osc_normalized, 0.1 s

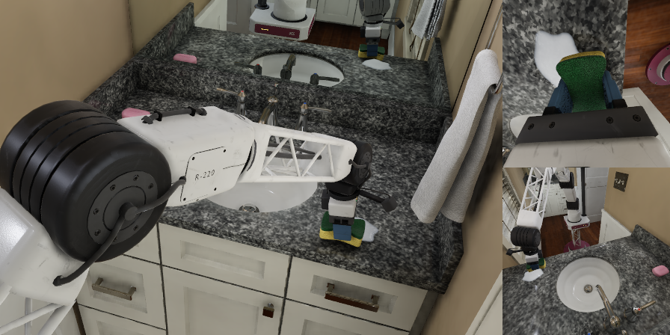R 940 -472 951, 0 -18 -98, -100 0 0, 48. Camera 106 -446 1730, 77 19 -62, 28 -96 5

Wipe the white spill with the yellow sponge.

[0.015, -0.086, -0.038, 0.000, 0.000, 0.000, 0.05]
